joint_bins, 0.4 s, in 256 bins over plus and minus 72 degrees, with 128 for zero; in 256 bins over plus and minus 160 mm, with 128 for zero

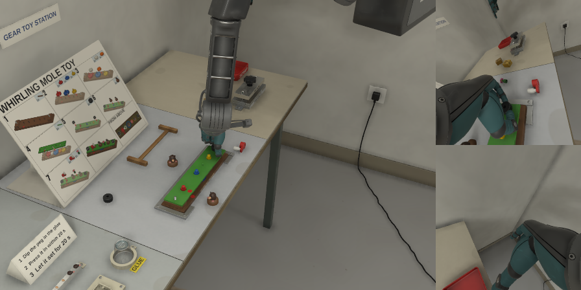R joints 81 17 -91 91 -126 88 -57, 560 25 200, -1 32 -95, 74 -64 -22, 72, tips 15 -12 123, 16 105 124, 6 44 75, -10 40 66. L joints -48 119 -46 99 63 49 10, 214 564 22, 0 -2 -100, -77 64 -1, 9, tips 20 -29 106, 18 -64 107, 7 -43 68, -10 -40 60. Torso joints 385. Base. Camera -514 1404 862, 52 -61 -59, -75 -66 1

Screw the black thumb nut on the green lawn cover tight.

128 128 128 128 128 128 128 191 128 128 128 128 128 128 128 128 128 128 128 128 151 125 112 152 200 114 113 40 128 133 129 128 123 128 128 128 129 128 128 129 127 128 128 128
